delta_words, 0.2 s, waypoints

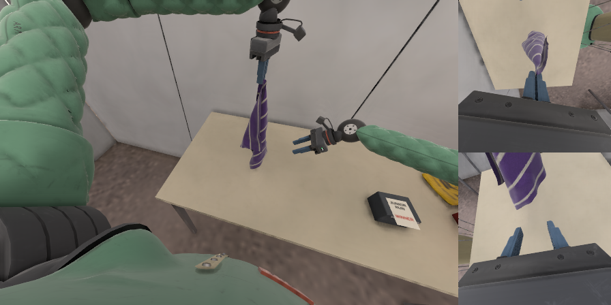R 306 518 482, -72 66 22, 29 0 96, 50. L 108 232 532, 0 100 0, -56 0 -83, 2. Base. Head 17 49. Camera 711, 0 76 65, 100 0 0

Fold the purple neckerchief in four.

R right 0 L up 3 tipaway 0 open 1 B500500500 E499500
